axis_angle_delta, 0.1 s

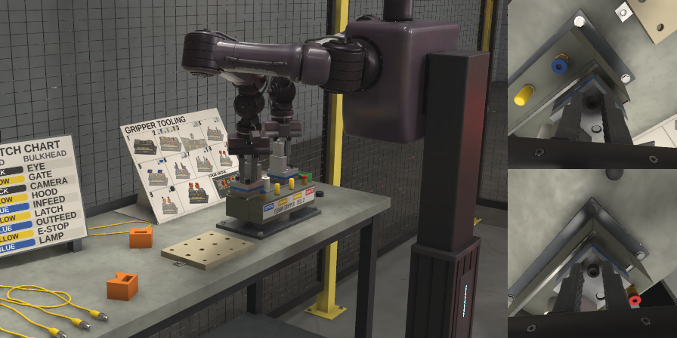R 468 -123 140, -7 6 -100, -67 -74 1, 20. L 430 91 139, 6 -6 -100, 71 70 0, 20. Base. Camera -726 1569 657, 59 -77 -25, -79 -61 1

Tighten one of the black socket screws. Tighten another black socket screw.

right position: 0.0 0.0 0.0; rotation: 0.00 0.00 1.00 21.1; gripper: 0.6
left position: 0.0 0.0 0.0; rotation: 0.00 0.00 1.00 21.1; gripper: 0.7
base: 0.0 0.0 0.0
